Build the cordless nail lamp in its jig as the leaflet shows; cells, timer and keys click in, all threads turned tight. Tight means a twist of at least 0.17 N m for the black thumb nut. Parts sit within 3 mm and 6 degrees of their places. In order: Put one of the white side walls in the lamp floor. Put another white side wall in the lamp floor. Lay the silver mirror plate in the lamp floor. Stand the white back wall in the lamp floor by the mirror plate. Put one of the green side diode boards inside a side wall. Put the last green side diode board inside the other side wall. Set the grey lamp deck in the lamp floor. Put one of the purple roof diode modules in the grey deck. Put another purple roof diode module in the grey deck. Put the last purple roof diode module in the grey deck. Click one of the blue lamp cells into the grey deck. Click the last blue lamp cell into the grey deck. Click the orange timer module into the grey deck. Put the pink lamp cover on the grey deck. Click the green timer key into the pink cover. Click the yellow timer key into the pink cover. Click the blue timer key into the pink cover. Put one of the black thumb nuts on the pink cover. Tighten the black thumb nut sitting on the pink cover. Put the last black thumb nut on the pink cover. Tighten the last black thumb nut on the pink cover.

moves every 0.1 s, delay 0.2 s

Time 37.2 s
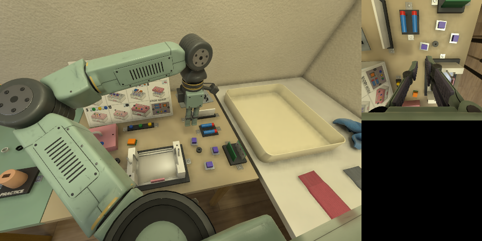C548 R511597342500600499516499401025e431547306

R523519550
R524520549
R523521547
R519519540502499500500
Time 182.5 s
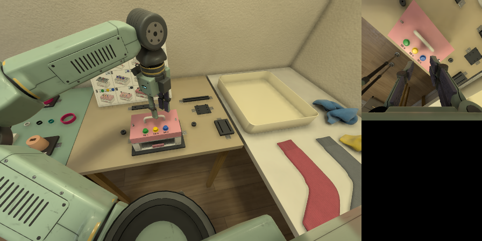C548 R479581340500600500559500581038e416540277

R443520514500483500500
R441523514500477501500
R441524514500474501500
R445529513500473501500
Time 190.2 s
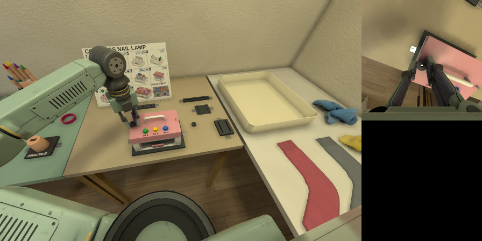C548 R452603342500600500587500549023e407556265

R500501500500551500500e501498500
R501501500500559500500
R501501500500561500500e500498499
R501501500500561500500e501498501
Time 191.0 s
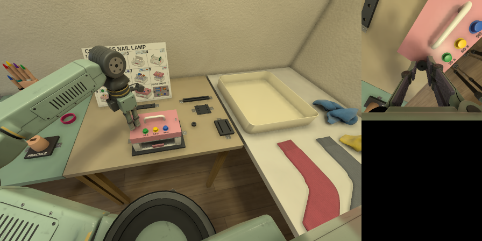C548 R452603342500600500555500416023e408556265

R500501500500562500500e501499501
R500501500500561500500
R500501500500562500500e500499499
R500501500499562500500e500498500
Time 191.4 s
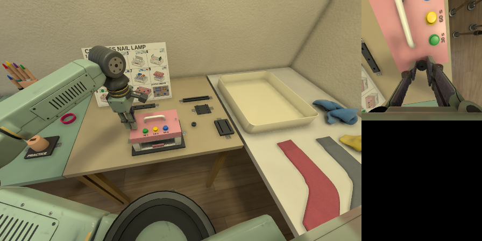C548 R452603342500600501473501404023e407557265

R500501500500561500500e500500500
R500501500500561500500e500499499
R500501500500560500500
R500501500500545501500
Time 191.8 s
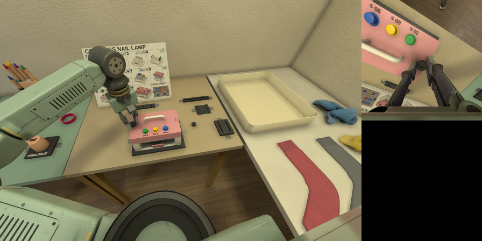C548 R453603342500600500409500459023e407556265

R500501500500531500500
R499501500500522500500
R499501500500520500500
R500501500500520500500
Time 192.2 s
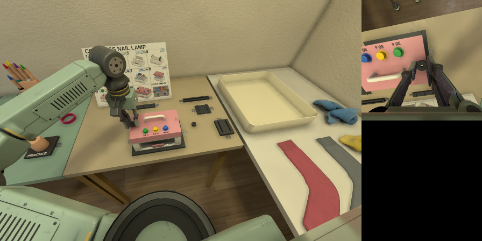C548 R453603342500600500400500509023e407559266

R500501500500515500510
R500501500500488500500
R500500500500457500500e502484495
R500499500500440500500
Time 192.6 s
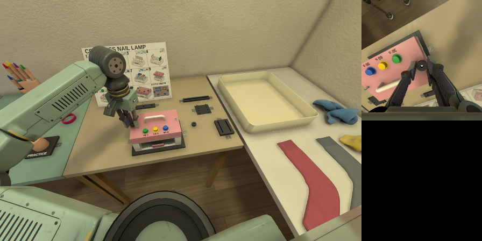C548 R453603342500600500402500521030e407561266

R500499500500436500500
R500500500500437500500
R500500500500437500500
R500500500500437500500
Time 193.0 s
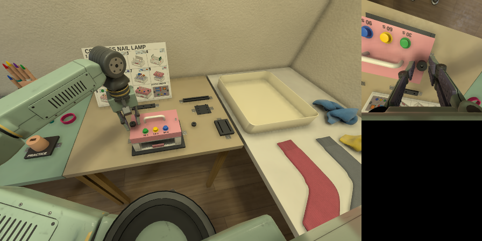C548 R453603342500600500421500439033e408552264

R500500500500437500500
R499500500500436500500e503489497
R500500500500436500500e502494498
R500500500501436500500e499502499
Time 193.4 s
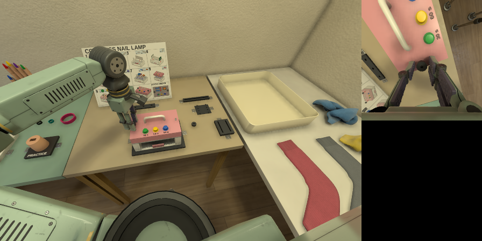C548 R452603342500600500497500400033e410545262

R500500500500438500500e500499499
R500499500500437500500e499502500
R500500500500437500500e500500500
R500500500500436500500e500500500
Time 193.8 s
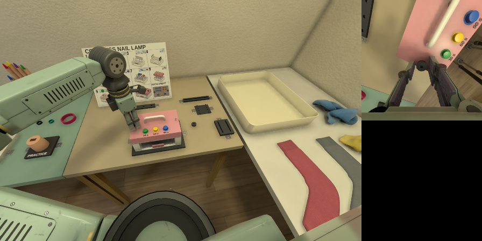C548 R452603342500600500576500435033e410545262

R500500500500436500500e500500500
R500500500500436500500e500500500
R500500500500437500500e500500500
R500500500500436500500e500500500
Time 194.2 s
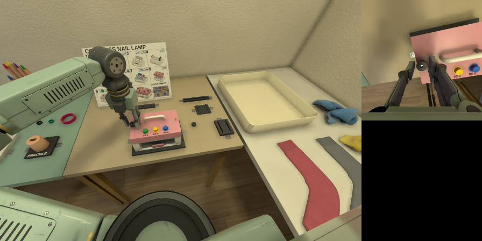C548 R453603342500600500598500518033e410545262

R500500500500436500500e500501500
R500500500500436500500e500501500
R500500500500436500500e500501501
R500500500500436500500e500501501
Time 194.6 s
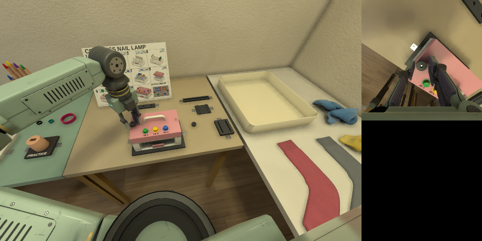C548 R453603342500600500547500588033e410545262

R500500500500436500500e500501501
R500500500500438500500
R500500500500446500488
R500500500500487500500
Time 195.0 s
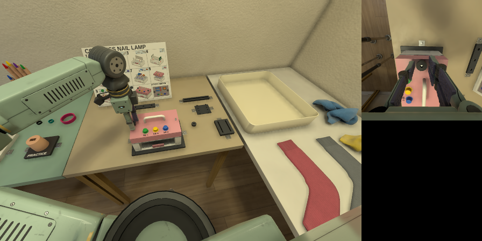C548 R453603342500600500461500592033e411544262

R500500500500531500500e495515503
R500501500500557500500
R500501500500564500500
R500500500500564500500
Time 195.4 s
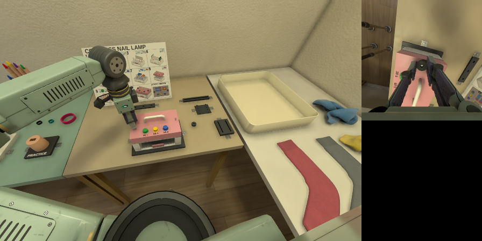C548 R453603342500600500480500598023e410546262

R500501500500563500497
R500501500500563500500
R500501500500563500500
R500501500500564500500e499506502
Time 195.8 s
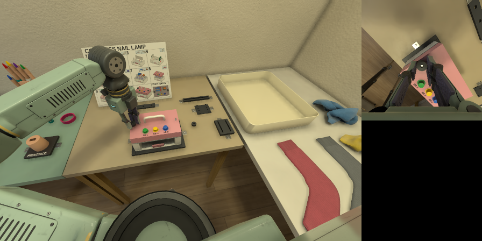C548 R452603342500600500563500577023e408554264

R501500500500561500500
R501500500500546500500
R500500500500531500500e500503502
R500500500500523500500e502490498
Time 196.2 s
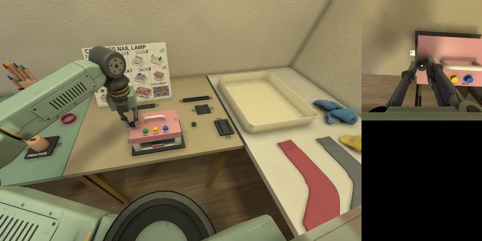C548 R452603342500600500600500507023e407558265

R500500500500521500500
R500500500500521500500e501497500
R500500500499524500500
R500501500500538500500
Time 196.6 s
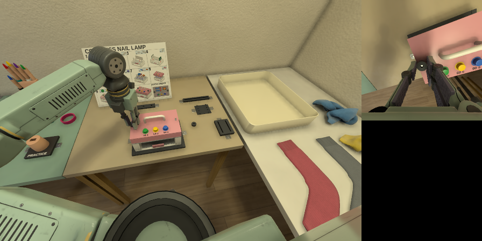C548 R452603342500600500597500476023e407556265

R500501500500552500500e500499499
R500501500500561500500
R500500500500560500500e501498501
R500500500500547500500e501494498
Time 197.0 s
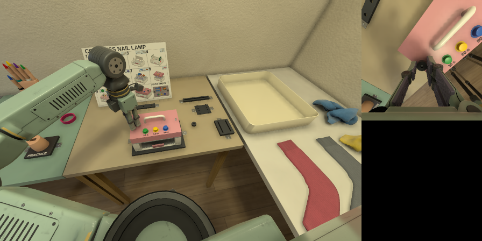C548 R452603342500600500562500421023e407557265

R500500500500532500500
R500500500500523500500
R500500500500521500500
R500500500500521500500
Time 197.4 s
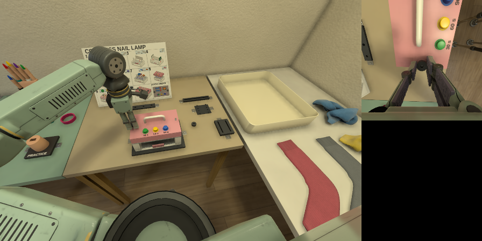C548 R452603342500600500514500401023e407556265

R500500500500524500500
R500500500500537500500e501493498
R500500500500552500500
R500500500500560500500e500498499
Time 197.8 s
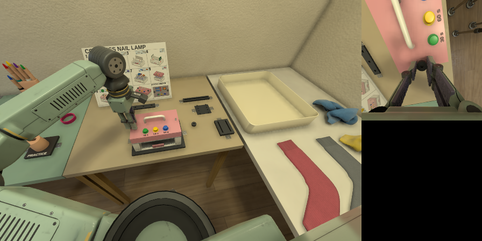C548 R453603342500600500475500403023e407557265

R500500500500561500500e500497498
R500500500500548501500
R500500500500532500500
R499500500500523500500
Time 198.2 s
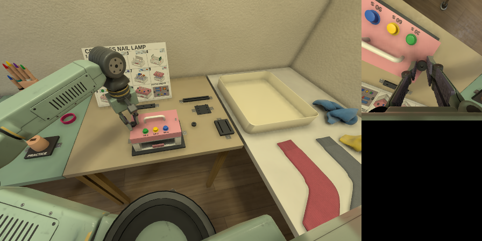C548 R453603342500600500414500449023e407556265

R500500500500521500500
R500500500500520500500
R500500500500524500500e501493498
R500500500500537500500e502491499
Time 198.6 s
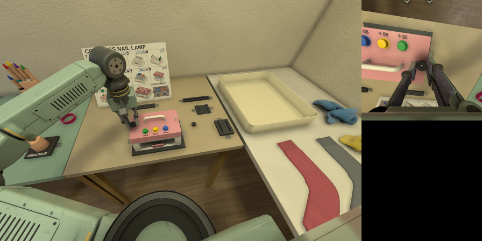C548 R453603342500600500402500478023e407559266

R500500501500548500500
R500500501500536500500
R500500500500516500500
R500500500
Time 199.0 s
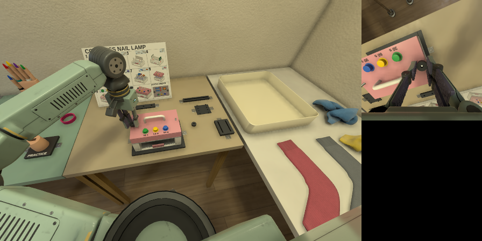C548 R453603342500600500405500531023e407559266

hold
R500500500500496500510
R500500500500475500500
R500500500500452500500
